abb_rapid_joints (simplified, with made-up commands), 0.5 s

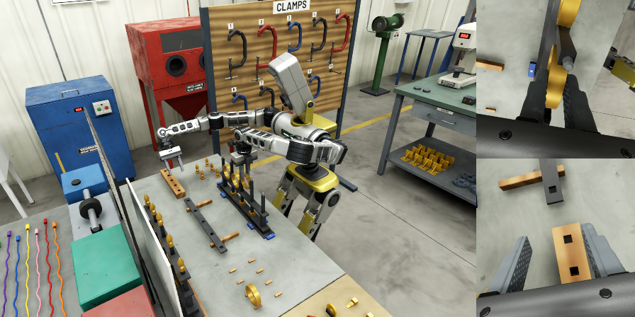R joints 87 37 -91 28 -51 92 -99, 582 -324 145, 1 62 -79, 100 -2 0, 55. L joints 116 16 -100 103 -66 82 -8, 367 5 228, 0 0 -100, -100 1 0, 18. Torso joints 389. Base. Camera 955 956 1019, -43 -73 -53, -85 53 -4
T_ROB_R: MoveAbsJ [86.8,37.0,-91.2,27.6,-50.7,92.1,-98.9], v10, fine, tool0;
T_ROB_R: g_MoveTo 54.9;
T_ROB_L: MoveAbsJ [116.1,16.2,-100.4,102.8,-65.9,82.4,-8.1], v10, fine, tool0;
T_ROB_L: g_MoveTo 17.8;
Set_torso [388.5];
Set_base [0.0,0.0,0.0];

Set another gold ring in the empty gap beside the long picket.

T_ROB_R: MoveAbsJ [86.7,37.0,-91.2,27.6,-50.7,92.1,-98.9], v10, fine, tool0;
T_ROB_L: MoveAbsJ [112.3,15.5,-104.9,105.0,-70.9,76.8,-6.4], v100, fine, tool0;
T_ROB_L: g_MoveTo 0.0;
Set_torso [389.4];
Set_base [-0.2,0.0,0.0];
